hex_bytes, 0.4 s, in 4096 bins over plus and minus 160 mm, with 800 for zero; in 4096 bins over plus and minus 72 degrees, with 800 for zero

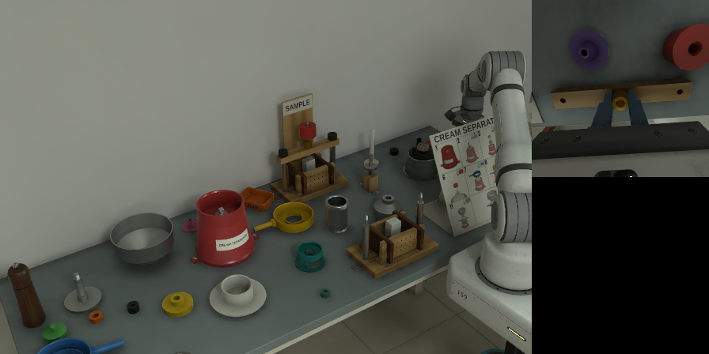R 605 1031 1817, 0 100 0, -50 0 87, 21. Base. Camera 1065, -3 52 85, 100 6 0

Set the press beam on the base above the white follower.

8027FB620801801807FFD800800800
